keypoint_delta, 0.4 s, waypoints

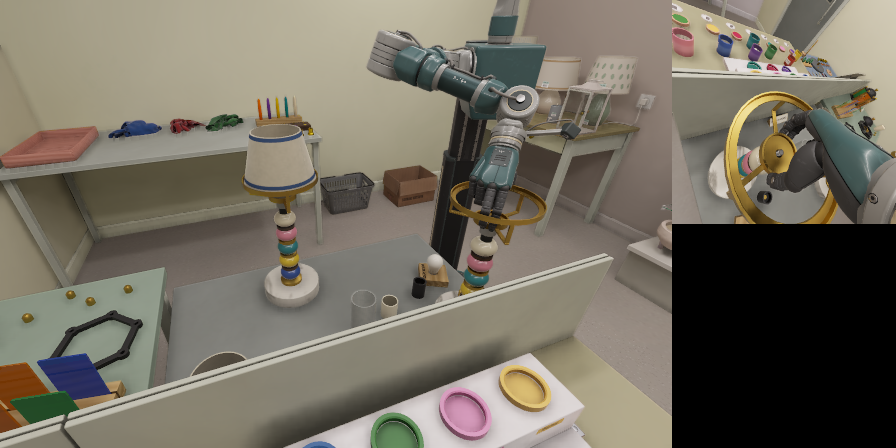R 321 345 594, 0 100 -1, -54 -1 -84, 62, tips 14 7 125, 23 84 126, 6 84 125, -10 43 56, -22 42 51. Base. Camera 659, -1 52 86, 100 1 0

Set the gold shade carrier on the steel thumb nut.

R499503500506501507496500493t500494500i500506500m500506500r500500501l500500500 B500500500
